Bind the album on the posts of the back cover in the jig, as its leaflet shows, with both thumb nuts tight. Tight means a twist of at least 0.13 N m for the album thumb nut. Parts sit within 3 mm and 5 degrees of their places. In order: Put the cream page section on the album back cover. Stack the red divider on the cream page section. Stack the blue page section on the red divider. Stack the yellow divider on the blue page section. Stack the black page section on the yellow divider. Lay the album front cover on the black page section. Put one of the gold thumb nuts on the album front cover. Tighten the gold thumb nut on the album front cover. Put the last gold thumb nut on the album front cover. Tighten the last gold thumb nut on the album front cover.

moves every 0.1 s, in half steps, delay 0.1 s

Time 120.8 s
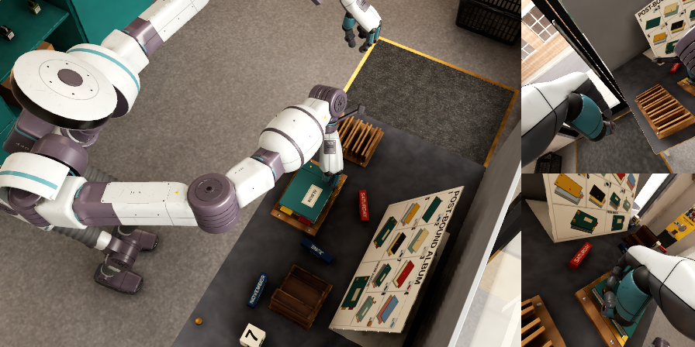C560 R542866451500600500493500400003t523541633i528572635m508556579e463803401 L565813531500600500413500550002t521459653i524426655m509446592e455806600

hold
Rt503508497i501492497
R500500503500492500500t501504499i500496499
R502500501500484500500t500499500i500500499
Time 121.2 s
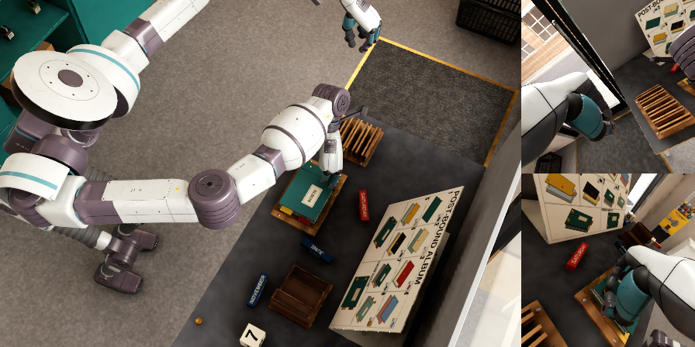C560 R542866451500600500492500400003t523541633i528572636m508556579e463803400 L565812531500600500413500550002t521459653i524426655m509446592e455806600

R502502501502472501500i500501500
R502502501500464503500t500498500e492482472
R503500500500438500500t500498500i500501500e482448453 Le500500500
R504500498500410500500t500497500i500502500e470438421
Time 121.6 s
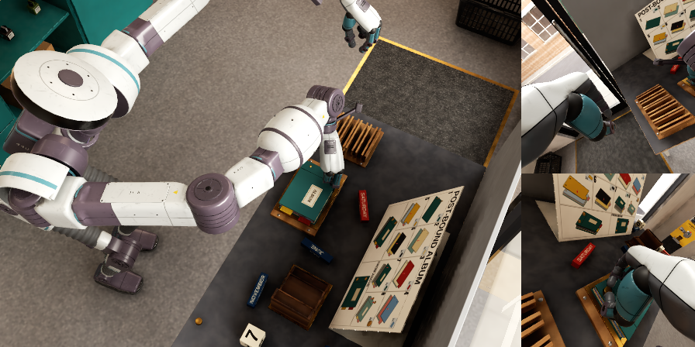C560 R543866451499600500514500401005t523540633i528574636m508556579e462798394 L565813531500600500413500550002t521459653i524426655m509446592e455806600

R503500497502390501500t500496500i500504500
R502500494503384500500t500498500i499505500m500499503
R504500495503384500500m500499504
R505502497504386501500t501501500i499501500m500500507e458522380
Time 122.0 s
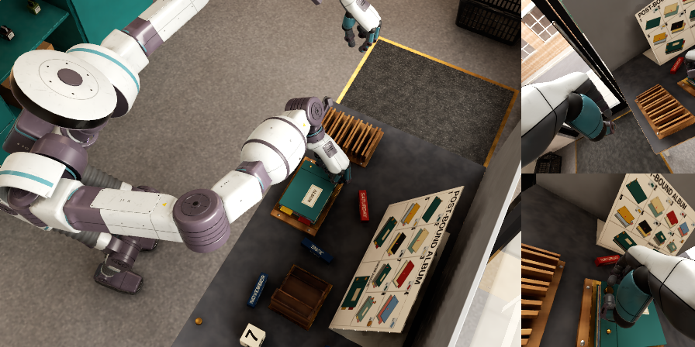C560 R543866451499600498580500439010t523536633i527579636m508555581e455793373 L565813531500600500413500550002t521459653i524426655m509446592e455806600

R506500500504392501500m500500508e461524398
R504498498506402500500m500500507
R504498498506410500500m500500505
R504502498506418500500m500500503e482542450
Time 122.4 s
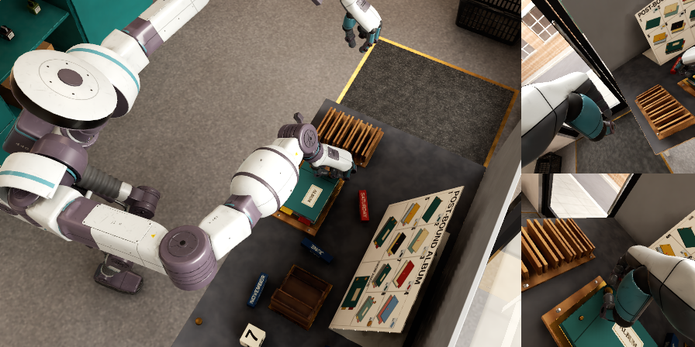C560 R544866451499600498600501509009t524537633i526579636m508555590e449799356 L565812531500600500413500550002t521459653i524426655m509446592e455806600

R506500500506424500500m500500502
R504500501504428501500
R503502500503428503500m500500501
R503500503503430503500
